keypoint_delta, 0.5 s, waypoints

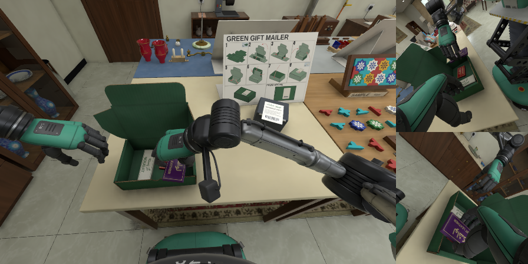R -56 372 191, 2 98 18, -100 1 9, 51, tips 15 17 124, 20 83 126, 4 83 125, -13 77 121, -27 78 109. L -292 354 190, 0 100 -1, -98 -1 -21, 51, tips 14 -14 124, 21 -80 125, 4 -80 125, -12 -81 122, -27 -82 109. Base. Head -3 43. Camera 1282, 1 77 63, 100 -1 0

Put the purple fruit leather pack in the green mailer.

R466554542484500505513499504t500517497i500490499m500494499r500499500l500501500 L500500500496500499504500501t500500500i500500500m500501500r500500500l500500500 B500500500 E501500
